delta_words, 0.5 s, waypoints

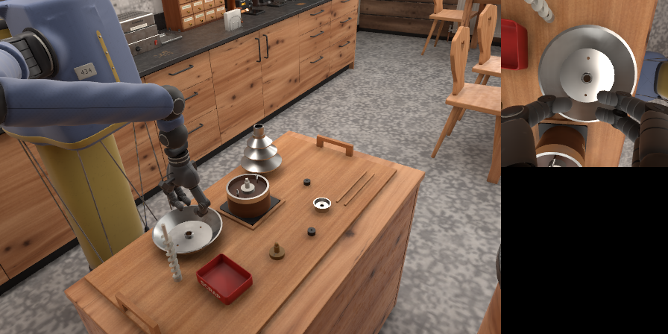R -244 751 918, 1 100 0, -77 1 64, 37, tips 0 -31 158, 15 28 160, -15 29 160. Base. Camera 863, -4 55 83, 100 8 0

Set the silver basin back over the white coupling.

R left 18 down 40 near 12 tipaway 0 close 1t500500500i500500500m500500500 B500500500
